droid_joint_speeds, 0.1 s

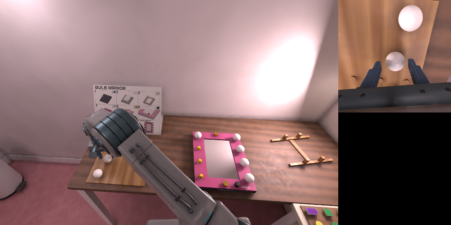R joints -52 58 -9 74 10 48 37, 486 464 55, 0 0 -100, -8 100 0, 54. Torso joints 523. Base. Camera 7 148 782, 75 -2 -67, -2 -100 0

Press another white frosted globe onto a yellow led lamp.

[0.01, 0.13, 0.02, -0.06, 0.01, -0.06, 0.00, 0.51, 0.000, 0.000, 0.000, 0.00]
